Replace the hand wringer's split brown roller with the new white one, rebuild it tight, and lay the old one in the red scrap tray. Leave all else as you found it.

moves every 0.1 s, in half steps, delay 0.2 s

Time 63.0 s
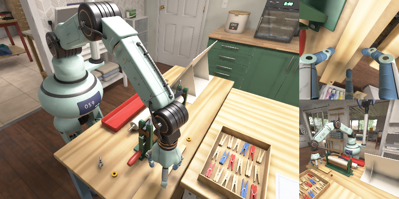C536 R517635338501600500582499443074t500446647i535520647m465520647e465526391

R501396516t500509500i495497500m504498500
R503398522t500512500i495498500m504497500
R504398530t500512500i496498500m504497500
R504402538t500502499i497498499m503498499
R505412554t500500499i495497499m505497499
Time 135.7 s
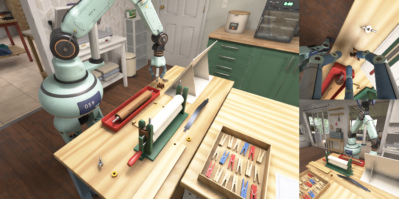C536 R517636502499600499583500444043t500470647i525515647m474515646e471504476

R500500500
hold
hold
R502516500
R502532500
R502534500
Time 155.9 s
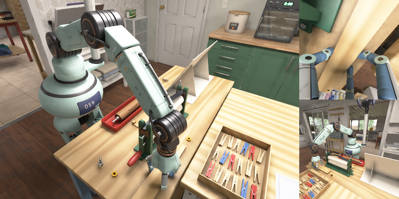C536 R517648338500600500582500443057t500450647i525517645m477517645e467534389

R500458500i499491498m502489498
R501428504
R502406508
R503394512i500490499m501489498
R502392518
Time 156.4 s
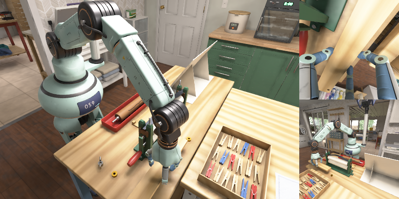C536 R517634339500600499582500443057t500450647i525516645m476516645e465525392

R504396528
R506398538
R509404549
R509412560
R512422573
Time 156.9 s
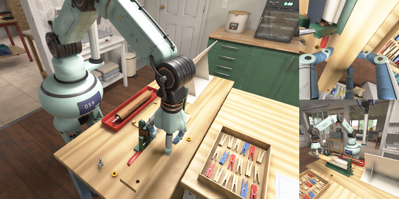C536 R518606348500600499582499443057t500449646i526516646m476516645e459508402

R514434585502498500500
R514450595
R515466601
R516484603
R516496605
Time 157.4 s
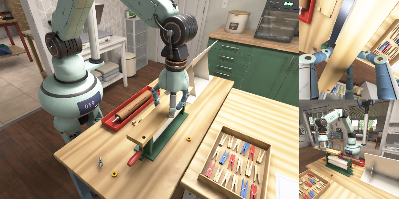C536 R522590371501600499583499444057t500449646i526516646m476516645e455494417

R514506593
R512514577
R507518554
R505516532
R503508514
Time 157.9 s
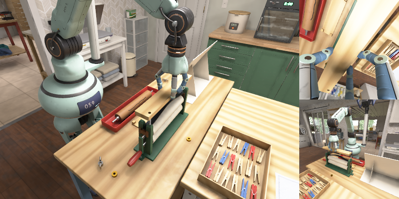C536 R525592394500600499583500444057t500449646i526516646m476516645e454490427

R501502504
hold
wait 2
R500502500
R500506498
R500508498498500500500
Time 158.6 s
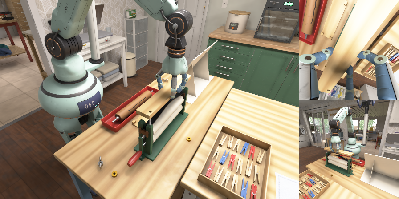C536 R526594396500600500583500444057t500449646i526516646m476516645e455490427

R500510500
R500510500
R500508500
R500508500
R500508500
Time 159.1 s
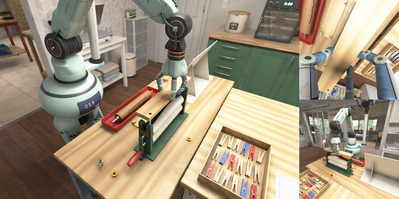C536 R526596396500600499583499444057t500449646i526516646m476516645e456491427

R500510500
R500510500
R500508500
R500508500
R500510500
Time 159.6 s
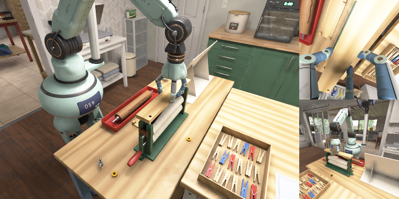C536 R526599396500600499583499444057t500449646i526516646m476516645e457492426

R500510500
R500508500
R500508500
R500510500
R500510500
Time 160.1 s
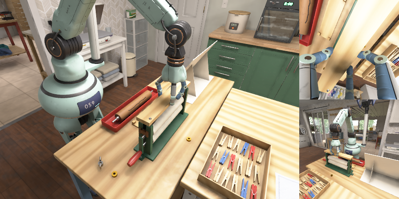C536 R526602396500600499583499444057t500449646i526516646m476516645e458493426

R500506500
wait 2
R500500500i500493498m503492498
Rt499508501i506497501m496495501
Rt500496503i521508505m480507505
Rt500481502i532516504m468515504
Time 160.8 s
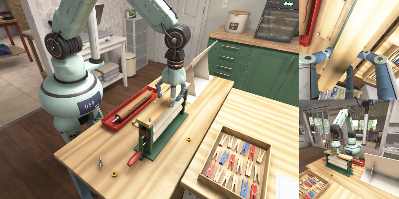C536 R526604396500600499583499444057t500449647i526516645m476516645e459494425

Rt500472499i537522499m459523499
Rt500477497i526518496
Rt500488498i515510496m483511496
Rt500499500m494504498
Rt500499500
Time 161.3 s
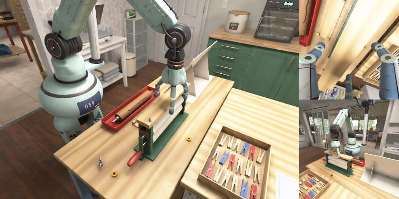C536 R526604396500600499583499444140t500421647i567539648m433538648e459493425

Rt500498500
Rt500503500i495497500m505498500
R500494500t500512500i489494500m510494500
R498486500i490494500m510495500
R500478500t500509499i490495500m509495499
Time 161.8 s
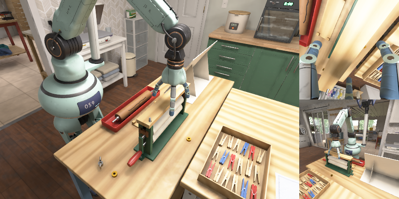C536 R526604396500600499583499444140t500421647i567539647m433539647e458493425

R502474500t500506499i490495499m509495499
R506472499t500505500i490494500m509495500
R509474496t500506500i490494500m510494500
R519478492t500507500i489493500m511494500
R528480486t500508500i490494500m510494500
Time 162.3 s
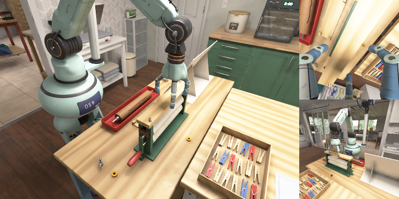C536 R526597395500600499583499444106t500436647i551529646m448530647e457492426

R537484482t500508500i490494497m510494498
R544488478502500500500t500509500i490494492m510494494
R548496477t500509500i488493487m510494490
R548504477t500508500i490494490m511494489
R546510478500498500500t500512493i490495494m510494492
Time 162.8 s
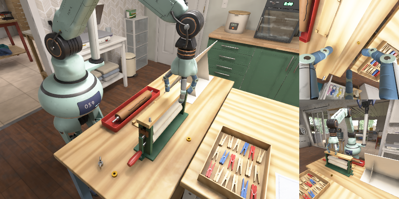C536 R536593391500600500583500444071t500449647i534519641m465520643e463498423

R542516479t500512490i497498498m508495496
R533522483t500512487i496498499m502499498
R526526488t500511492m503499500
R519530492t500509496m502499500
R511534494t500503501i498499499m503498499
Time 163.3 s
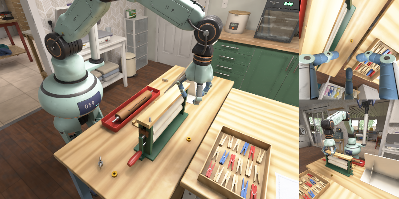C536 R547597386499600501583501444042t500467635i523513633m477514633e472509419

R503540497t500500501i491495495m509494495
R500548500t500498499i500500501m500499500
R500552500t500503498i502501501m498501501
R500554500t500503499i504502502
R500554500
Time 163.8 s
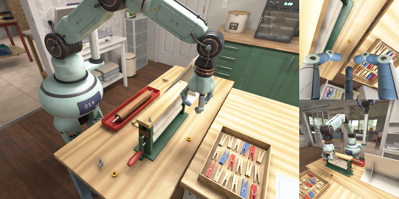C536 R549608385500600500583500444031t500472633i519511631m482510631e475514418

R500554500
R500556500
R500556500
R498554500
R500552500
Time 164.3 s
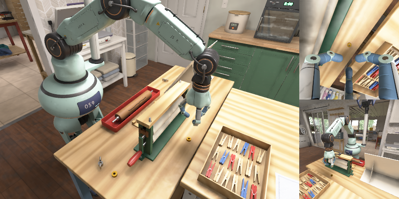C536 R549623385500600500583500444033t500475633i521512632m479512632e479521416

R500552500
R500548500
R500542500
R500536500
R500528500
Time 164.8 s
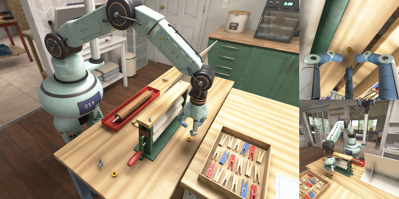C536 R549637385500600500583500444033t500475633i521512632m479512632e482528414

R500524500
R500518500
R500512500
hold
hold
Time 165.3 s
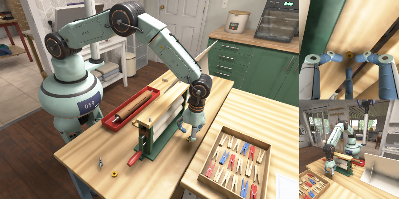C536 R549644385500600500583500444033t500475633i521512632m479512632e483532414

R500500500
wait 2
R500514500
R502528500500502500500
R502530500
R500522500t500506500i496498500m504498500
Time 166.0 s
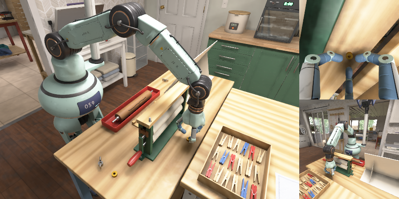C536 R549648385500600500583500444033t500475633i521512632m479512632e484534413

R498518500
R500514500t500505500i496498500m504498500
R500508500t500503500i496498500m504498500
Rt500503500i496498500m504498500
R500500500t500503500i496498500m504498500
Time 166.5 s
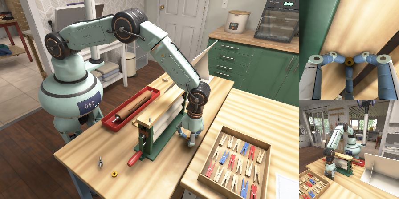C536 R549652385500600500583500444023t500481633i517510632m483510632e485537413

Rt500504500i496497500m504498500
Rt500500499i499499499m501499499
Rt500502497i496497496m504497496
Rt500505496i492496494m508495494
Rt500506496
hold
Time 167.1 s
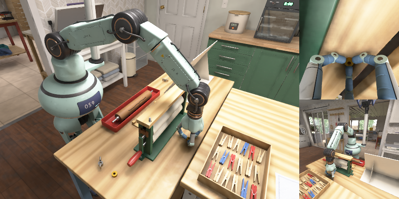C536 R549652385500600500583500444016t500483632i514508632m486508632e485537413

Rt500505497
R500496500
R500482500
R500462500
R500434500
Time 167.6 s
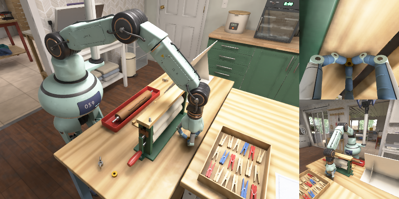C536 R549651385500600500583500444015t500484631i514508631m486507632e485536413

R498414502
R499400506
R498400511
R499398513
R497398517
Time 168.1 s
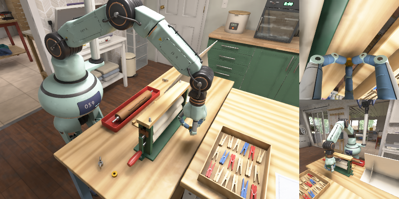C536 R549630386501600500583500444015t500484631i513508631m486507632e479521416

R497398523
R496402529
R494406538
R492410549500500502500
R489422564
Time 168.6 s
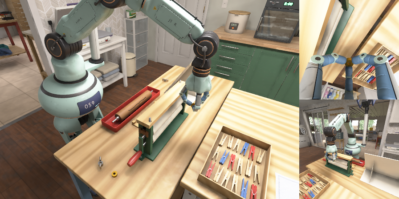C536 R548603392500600500583500444015t500484631i513508631m486507632e471506423

R485434575
R484456587500500500500t500504498i493495495m508497495
R484482596
R484508596
R485530591500500502500
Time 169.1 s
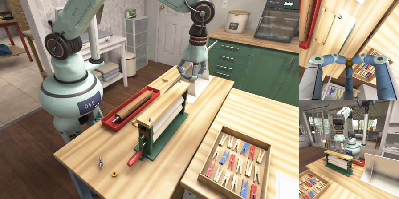C536 R544585412500600499583499444015t500484631i514508631m487508631e463495434

R487546574
R491550553500500500500
R494542530
R497532515
R499518504
